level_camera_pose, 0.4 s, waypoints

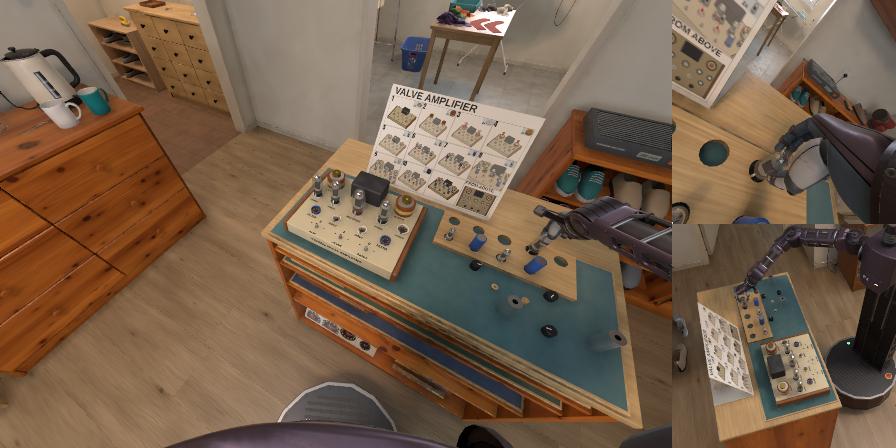R 536 533 370, 0 100 0, 69 0 73, 23, tips 13 21 105, 20 56 105, 5 56 105, -8 34 50, -18 33 45. Base. Head 5 52. Camera 612, 0 79 62, 100 0 0
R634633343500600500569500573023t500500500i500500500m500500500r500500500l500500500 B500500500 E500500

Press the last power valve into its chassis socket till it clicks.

R628618343500600500569500573007t501512497i499494498m500494498r500500499l500500499 B500501500 E498500
